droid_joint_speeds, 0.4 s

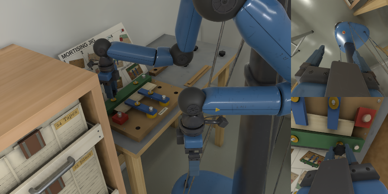R joints -1 5 102 0 -107 -163, 464 -206 897, 0 0 -100, 27 96 0, 36. L joints 0 -51 145 0 -94 0, 139 216 925, 0 0 -100, 0 -100 0, 94. Torso joints 756. Base. Camera 180 807 1596, 11 -81 -58, -99 -6 -11

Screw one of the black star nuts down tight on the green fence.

[0.00, -0.01, -0.06, 0.00, 0.07, 0.00, 0.71, 0.00, 0.00, 0.00, 0.00, 0.00, 0.00, 0.00, 0.000, 0.000, 0.000, 0.000]
